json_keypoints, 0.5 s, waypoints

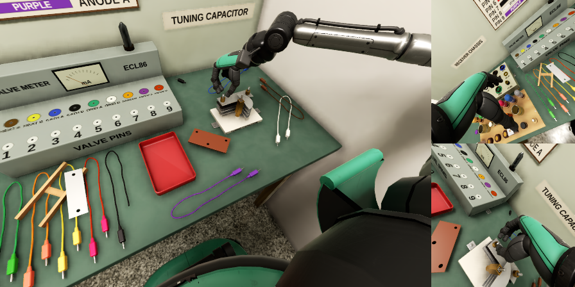R 507 -286 910, 0 1 -100, 91 41 0, 15, tips 15 32 123, 23 62 125, 7 62 125, -10 40 66, -21 39 59. L 320 378 1071, 0 0 -100, -100 0 0, 96, tips 15 12 123, 21 -106 124, 4 -106 125, -13 -107 122, -28 -104 102. Base. Head -28 47. Camera 134 -37 1260, 49 -32 -81, -46 -89 7
{"right": {"points": [506.7, -287.2, 1029.8, 491.0, -293.2, 909.8, 522.5, -279.0, 909.9], "thumb": [15.4, 32.5, 123.4], "index": [23.2, 61.9, 124.8], "middle": [6.5, 62.2, 124.8], "ring": [-10.0, 40.2, 65.6], "little": [-20.9, 39.2, 59.1]}, "left": {"points": [320.1, 377.9, 1191.0, 262.1, 377.8, 1071.1, 378.1, 378.0, 1071.0], "thumb": [15.1, 12.0, 123.1], "index": [21.1, -105.7, 124.2], "middle": [4.0, -106.2, 125.3], "ring": [-12.5, -106.9, 121.5], "little": [-28.1, -104.4, 102.2]}, "base": [0.0, 0.0, 0.000], "head": [-0.481, 0.820]}

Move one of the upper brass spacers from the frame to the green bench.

{"right": {"points": [506.0, -287.2, 1005.9, 489.0, -294.0, 885.8, 523.6, -278.5, 886.1], "thumb": [15.2, 30.7, 123.7], "index": [23.4, 63.4, 125.0], "middle": [6.5, 63.6, 125.0], "ring": [-10.1, 40.3, 66.4], "little": [-20.7, 39.3, 59.5]}, "left": {"points": [320.0, 378.0, 1191.0, 261.9, 377.9, 1071.1, 377.9, 378.0, 1071.0]}, "base": [-0.1, 0.0, 0.000]}
